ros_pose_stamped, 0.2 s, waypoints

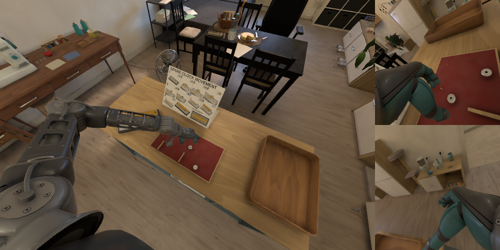R 255 -553 293, 78 25 -57, 9 -95 -29, 96, tips 15 -12 123, 21 106 124, 4 106 125, -13 107 122. L 465 214 90, 0 0 -100, -71 71 1, 61, tips 15 -9 125, 24 -85 126, 7 -85 126, -10 -40 66. Base. Head 36 59. Camera 215 40 787, 42 31 -85, 59 -81 0
right_pose: {position: {x: 0.2547, y: -0.5533, z: 0.2926}, orientation: {x: -0.887, y: 0.022, z: -0.437, w: 0.151}}
right_gripper: {position: 0.0960}
right_thumb: {thumb_x: 0.0149, thumb_y: -0.0120, thumb_z: 0.1231}
right_index: {index_x: 0.0211, index_y: 0.1056, index_z: 0.1242}
right_middle: {middle_x: 0.0039, middle_y: 0.1063, middle_z: 0.1253}
right_ring: {ring_x: -0.0126, ring_y: 0.1067, ring_z: 0.1216}
left_pose: {position: {x: 0.4650, y: 0.2141, z: 0.0901}, orientation: {x: 0.383, y: -0.924, z: -0.003, w: 0.001}}
left_gripper: {position: 0.0608}
left_thumb: {thumb_x: 0.0152, thumb_y: -0.0089, thumb_z: 0.1248}
left_index: {index_x: 0.0240, index_y: -0.0846, index_z: 0.1257}
left_middle: {middle_x: 0.0068, middle_y: -0.0848, middle_z: 0.1256}
left_ring: {ring_x: -0.0098, ring_y: -0.0404, ring_z: 0.0656}
base: {forward: 0.0000, left: 0.0000, turn_left: 0.000}
head: {pan: 0.629, tilt: 1.024}

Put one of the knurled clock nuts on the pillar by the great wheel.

right_pose: {position: {x: 0.2545, y: -0.5531, z: 0.2926}, orientation: {x: -0.887, y: 0.022, z: -0.437, w: 0.151}}
left_pose: {position: {x: 0.4675, y: 0.2031, z: 0.0501}, orientation: {x: 0.304, y: -0.953, z: 0.001, w: 0.001}}
left_gripper: {position: 0.0609}
left_thumb: {thumb_x: 0.0152, thumb_y: -0.0090, thumb_z: 0.1248}
left_index: {index_x: 0.0240, index_y: -0.0844, index_z: 0.1257}
left_middle: {middle_x: 0.0068, middle_y: -0.0847, middle_z: 0.1256}
left_ring: {ring_x: -0.0099, ring_y: -0.0407, ring_z: 0.0651}
head: {pan: 0.628, tilt: 1.024}
